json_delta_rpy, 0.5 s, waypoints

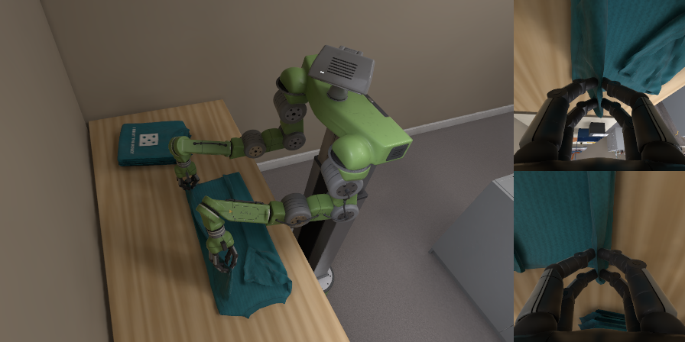R 500 -266 859, -7 0 -100, 100 -1 -7, 0, tips 19 -12 147, 18 4 147, -18 6 147, -18 -9 147. L 476 206 929, -10 41 -91, -98 -17 4, 0, tips 18 6 147, 18 -9 146, -18 -8 147, -18 7 147. Base. Camera 682 754 2100, -31 -60 -74, -92 37 8

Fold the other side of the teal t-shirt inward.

{"right": {"position": {"x": -11.4, "y": -0.7, "z": -10.6}, "rotation": {"roll": -0.1, "pitch": 2.3, "yaw": 0.0}, "thumb": {"thumb_x": 0.0, "thumb_y": 26.0, "thumb_z": -14.5}, "index": {"index_x": 0.0, "index_y": -36.3, "index_z": -25.7}, "middle": {"middle_x": 0.0, "middle_y": -36.5, "middle_z": -25.6}, "ring": {"ring_x": 0.0, "ring_y": 36.4, "ring_z": -23.5}}, "left": {"position": {"x": -41.4, "y": -0.6, "z": -30.5}, "rotation": {"roll": -6.3, "pitch": 1.7, "yaw": 11.4}, "thumb": {"thumb_x": 0.4, "thumb_y": -26.6, "thumb_z": -16.8}, "index": {"index_x": 0.0, "index_y": 35.7, "index_z": -22.8}, "middle": {"middle_x": 0.0, "middle_y": 36.4, "middle_z": -24.5}, "ring": {"ring_x": 0.0, "ring_y": -38.3, "ring_z": -26.5}}, "base": {"forward": -0.1, "left": 0.0, "turn_left": 0.0}}
